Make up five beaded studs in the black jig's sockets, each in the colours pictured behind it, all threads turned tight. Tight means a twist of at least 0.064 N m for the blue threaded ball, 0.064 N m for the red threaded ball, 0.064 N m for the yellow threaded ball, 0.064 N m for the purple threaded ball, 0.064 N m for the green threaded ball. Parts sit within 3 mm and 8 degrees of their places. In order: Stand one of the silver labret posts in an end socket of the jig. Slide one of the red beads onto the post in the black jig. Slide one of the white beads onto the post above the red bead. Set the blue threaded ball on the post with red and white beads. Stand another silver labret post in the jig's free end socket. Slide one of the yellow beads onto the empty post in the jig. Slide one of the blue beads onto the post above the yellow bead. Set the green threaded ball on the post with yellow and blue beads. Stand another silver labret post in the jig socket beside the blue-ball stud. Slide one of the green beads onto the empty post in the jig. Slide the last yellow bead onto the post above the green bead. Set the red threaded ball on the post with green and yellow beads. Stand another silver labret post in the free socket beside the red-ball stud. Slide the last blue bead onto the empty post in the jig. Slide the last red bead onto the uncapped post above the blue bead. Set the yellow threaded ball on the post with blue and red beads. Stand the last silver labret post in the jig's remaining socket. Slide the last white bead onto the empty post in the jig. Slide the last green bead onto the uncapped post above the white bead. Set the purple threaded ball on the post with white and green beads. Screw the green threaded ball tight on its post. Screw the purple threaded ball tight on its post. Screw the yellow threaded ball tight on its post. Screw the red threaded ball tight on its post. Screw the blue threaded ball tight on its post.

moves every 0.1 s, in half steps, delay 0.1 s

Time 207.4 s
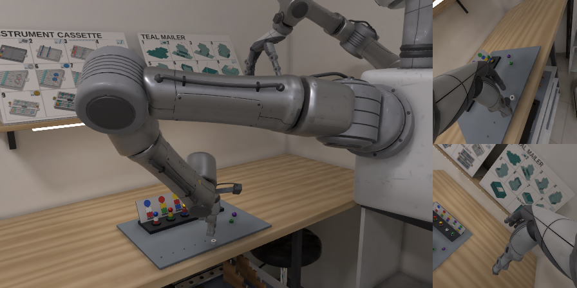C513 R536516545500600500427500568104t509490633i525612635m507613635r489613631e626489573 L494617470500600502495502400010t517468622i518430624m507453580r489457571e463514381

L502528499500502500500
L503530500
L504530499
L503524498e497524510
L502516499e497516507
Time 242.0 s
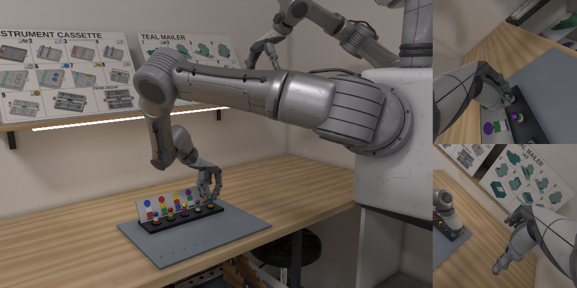C513 R537516545500600500427500568104t509490633i525612635m507613635r489613631e626489573 L491613525500600499421500439010t516463634i526438635m507436635r488454560e472512443

L503498498500404500500t499504500i500496500m500496500
L503498498501392502500
L504496499501390502500t500502500i500496500r500501502
L504498499501390502500r500501506
L503498500501390502500i500498500m500499500
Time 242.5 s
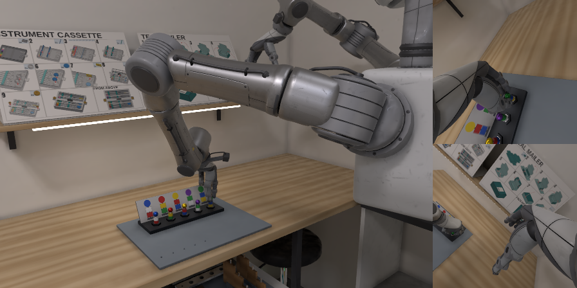C513 R537516545500600500427500568104t509490633i525612635m507613635r489613631e626489573 L492613525501600500498500400017t516467634i526433635m507433635r488454561e470505436

L503498500500390503500t500501500r501501506e518510543
L503500498498390501500r501501505
L504502495498392501500r501501505e538512576
L503498498498392504500r500501503
L503498500498390504500e556510587
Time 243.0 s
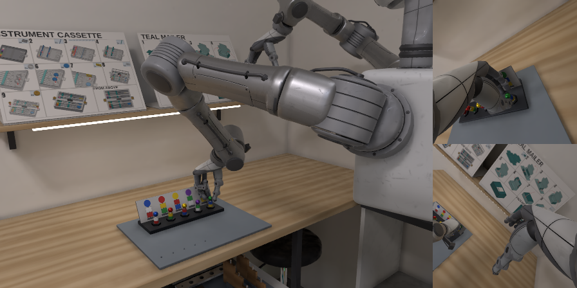C513 R536516545500600500427500568104t509490633i525612635m507613635r489613631e626489573 L491613525502600501583499444019t516467634i526432635m507432635r490456570e475506448

L504500499497390502500
L503498500497390502500e553528573
L503498500498390501500
L502500499498390501500e547536557
L505502497497396500500e564512563
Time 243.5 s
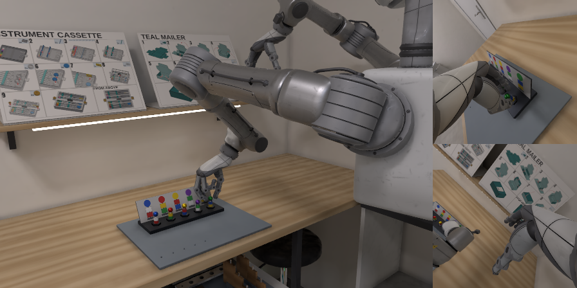C513 R537516546500600500427500568104t509490633i525612635m507613635r489613631e626489573 L491613525501600501591499541019t516467634i526432635m507432635r489457571e488511466

L506500498497414500500e599464575
L503496500498434501500e609456572
L500490503501444502500e596476560
L501494502501450502500e571502543
L498496501500470500500e540510523
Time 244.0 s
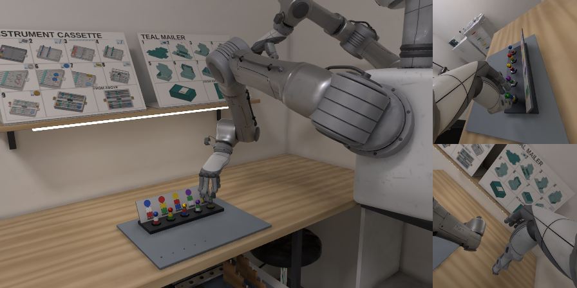C513 R537516546500600500427500568104t509490633i525612635m507613635r489613631e626489573 L492613525500600500545500589019t516467634i526432635m507432635r489457571e509505481

L499498498500490500500
hold
L503498498500500500500
hold
Li500501500m500501500
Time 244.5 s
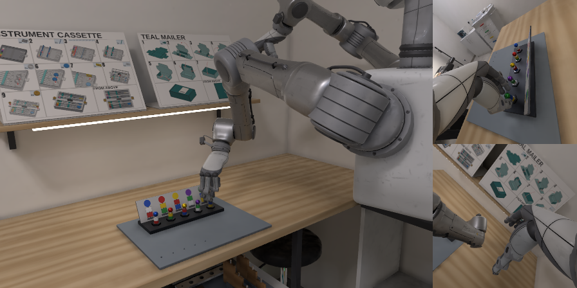C513 R537516545500600500427500568104t509490633i525612635m507613635r489613631e626489573 L492613526500600500536500593019t516467634i526432635m507432635r489457571e515505484

L500500497500502500500t500497500i500505500m500505500
L500498497500504500500
L501498494500504500500i500505500m500505500
L502498496500504500500t500497501i500504500m500504500
L500498497500506500500e490510497
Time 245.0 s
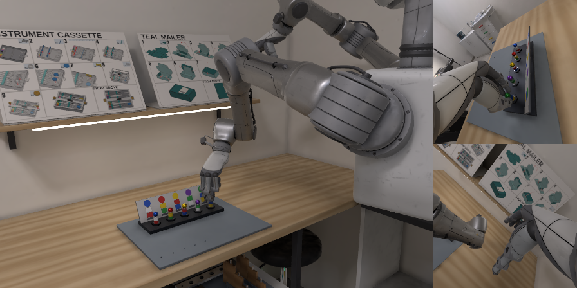C513 R537516545500600500427500568104t509490633i525612635m507613635r489613631e626489573 L492613525500600499539500592011t516464634i526438635m507438635r489457571e515505484

Lt501496500e490510497
L499500496502504499500i499502499
L499500496502512499500t501493497i499504498m500503498r500500498e493502497
L499500496500550500500t501491497i499505498m500505498r500500497e477490484
L499500496500588500500t500491497r500500497e446486465
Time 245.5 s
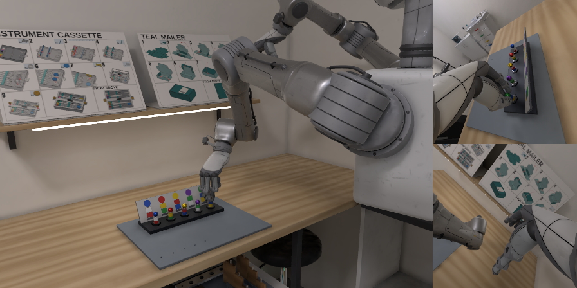C513 R537516546500600500427500568104t509490633i525612635m507613635r489613631e626489573 L492613525501600500548500588008t516463634i526439635m507439635r489456570e513504483

L500498497503608500500t500491497i499506498m500505498r500500497e440478456
L502498499503614500500t500491497r500500497e450472457
L505500497502614499500t500491497r500500497e427492441
L507500495500614497500t500491498i499505499r500499497e386530411
L502500496503614498500t500491498r500499497e381546396
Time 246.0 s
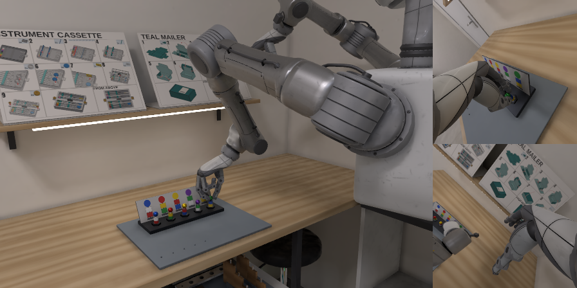C513 R537516546500600500427500568104t509490633i525612635m507613635r489613631e626489573 L492613525500600498600500497007t516462634i526439635m507440635r489456565e492500467

L499500496503614498500t500491498r500499497
L501500494503614498500t500491497r500499497
L503500493502614499500t500490497e432524403
L501500494502614499500t500491497r500499499
L497500495503614498500t500491497r500499499
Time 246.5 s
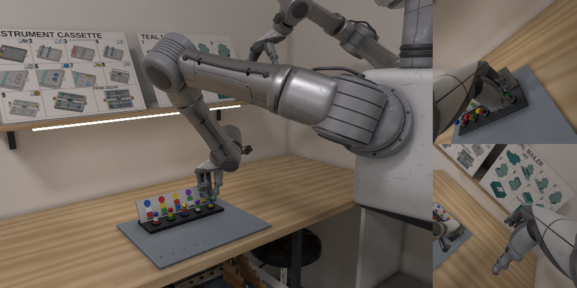C513 R537516545500600500427500568104t509490633i525612635m507613635r489613631e626489573 L492613525499600499557499418006t516462634i526439636m507440635r489455561e476504447

L497500495502614496500t500491497
L497500495500614497500t500491497
L498500497500612497500t500491497
L499500498500612497500t500491498e507522527
L499500498500614497500t500491498
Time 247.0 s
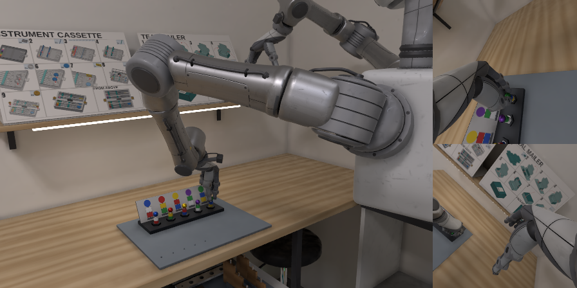C513 R537516545500600500427500568104t509490633i525612635m507613635r489613631e626489573 L492613525500600500459500409006t516462634i526439636m507440635r489454560e470506437

L498500497499614498500t500491498
L499498498500614497500t500491497e524568569
L499500498499606498500t500491497m499503499e528576564
L498500497497566500500t500491497i498506498
L500498497497526500500t500491497
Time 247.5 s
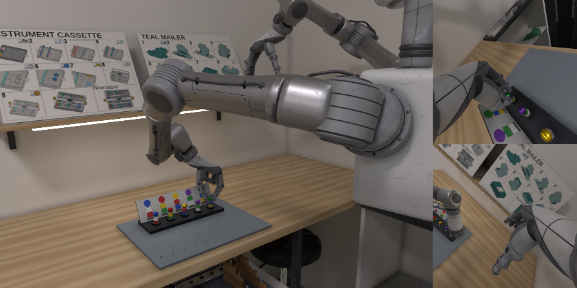C513 R537516545500600500427500568104t509490633i525612635m507613635r489613631e626489573 L491613525500600500401500484006t517462634i526439636m507440635r489454560e475518450

Lt500491498
L502500496500500500500t500491498
Lt500491498
Lt500491497
Lt500493497i499504498m500502499
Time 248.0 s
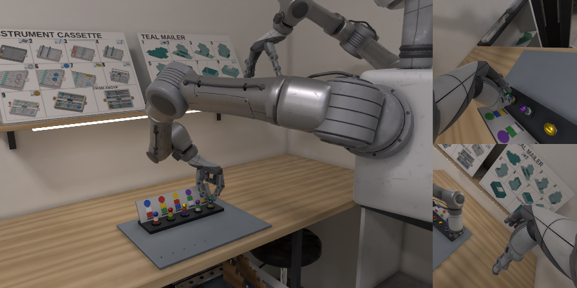C513 R537516545500600500427500568104t509490633i525612635m507613635r489613631e626489573 L492613525500600500401500489006t516462634i526439636m506440635r489454560e476520453

L500500497500496500500t500498500i500502500m500501500
L500500497500490500500t500501500i500499500m500499500
L500498497500478500500
L500498497500464500500t500501500i500499500m500499500
L500500497501436502500i500499500m500499500
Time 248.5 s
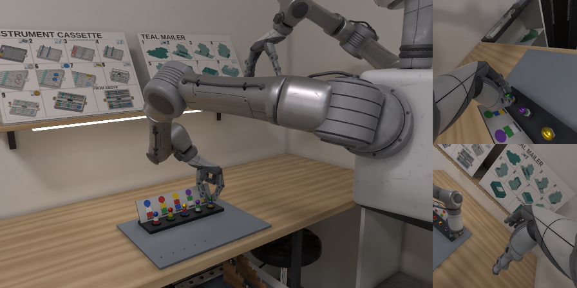C513 R537516545500600500427500568104t509490633i525612635m507613635r489613631e626489573 L492613525500600499403500477009t516464634i526438636m506439635r489454560e475519451

L500498497501406502500t500503500i500497500m500496500
L502496496502392499500t499505500i500493500m500492500r500501503
L502496496502390499500i500494500r500502506
L503496498501390502500t500501500r500502508
L503496500501390502500m500499501r500502507
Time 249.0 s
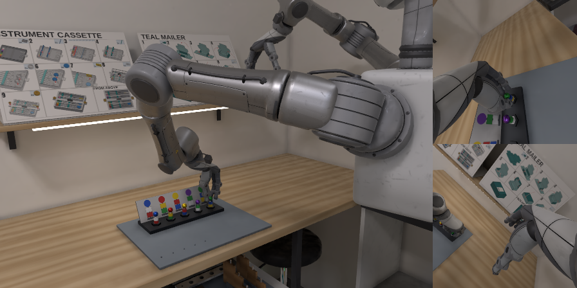C513 R537516545500600500427500568104t509490633i525612635m507613635r489613631e626489573 L492613525501600499455499411021t515469635i526432636m506431635r489455564e469510437

L503498500501390502500r500501505
L503498500501388502500m501501500r500500503e520484535
L502498499500388503500e506526530
L501500494498390504500r500500501
L501500494498390504500
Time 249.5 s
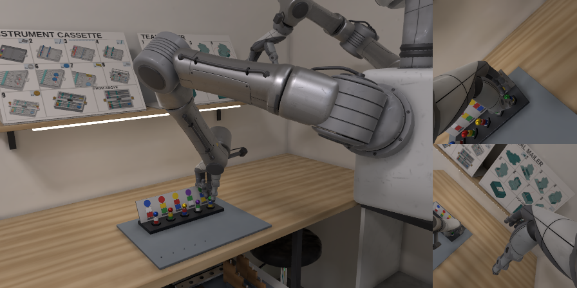C513 R537516545500600500427500568104t509490633i525612635m507613635r489613631e626489573 L492613525502600500552499415020t516468634i526431636m507432635r489456571e473504441

L503500498500390503500
L504500499498390501500e549520580
L503498500497390502500
L503496500497390502500e556524576
L502498499497388502500
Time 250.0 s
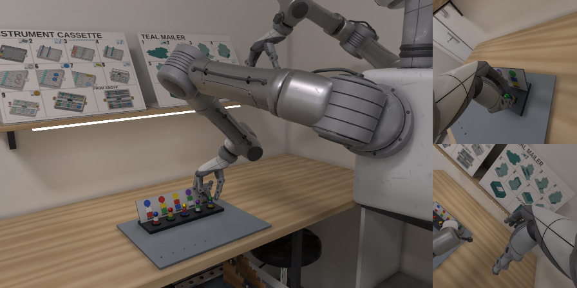C513 R537516546500600500427500568104t509490633i525612635m507613635r489613631e626489573 L492613525501600500600499499020t516468634i526431636m507432635r489457571e482510458

L502498499497388502500
L505500497496394501500e560514561
L505500497497416500500e601452578
L503494500500438503500e609440572
L501490502501450504500e594464554
